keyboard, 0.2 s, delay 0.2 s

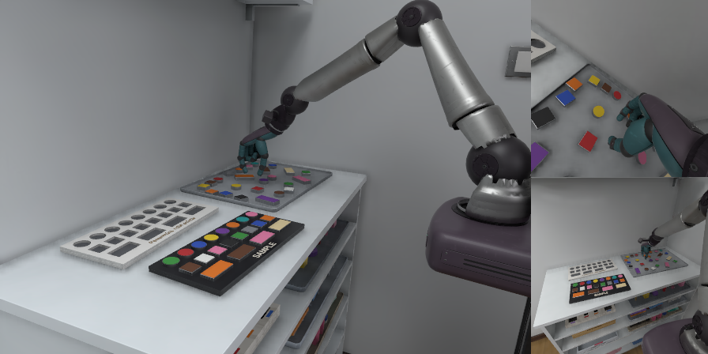R -23 306 1174, 1 100 -1, -88 1 47, 19, tips 15 23 125, 15 70 125, 6 43 74, -10 40 66, -22 39 59. Base. Camera 362, 1 27 96, 100 -5 0

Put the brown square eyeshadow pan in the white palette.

> a34 f6 s2 q1 z3
